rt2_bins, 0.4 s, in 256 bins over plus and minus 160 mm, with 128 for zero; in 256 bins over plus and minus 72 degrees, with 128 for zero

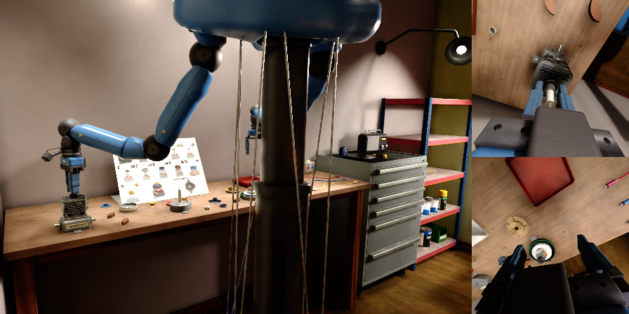R 636 -142 215, 0 0 -100, 0 -100 0, 94. L 210 691 152, 0 0 -100, -84 -55 0, 28. Base. Camera -1098 384 464, 96 -23 -15, -23 -97 1

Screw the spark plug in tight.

0 128 128 128 128 128 128 0 128 129 128 128 128 210 180 128 128 128
